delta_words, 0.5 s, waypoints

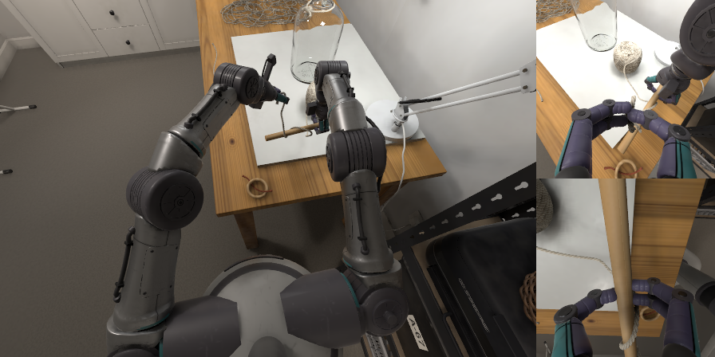R 138 516 443, 0 100 0, 31 0 -95, 11, tips 0 -12 84, 8 10 85, -8 10 84. L 25 393 438, 46 67 59, 79 0 -61, 0, tips 0 7 84, 8 0 85, -8 -2 85. Camera 1413, 0 88 47, 100 0 0

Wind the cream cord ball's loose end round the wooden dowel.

R down 1 away 4 ccw 5 close 11t500509494i500492495m500491495 L left 21 down 89 away 59 tipaway 12 cw 1 tipright 10t500497498i500502499m500502498
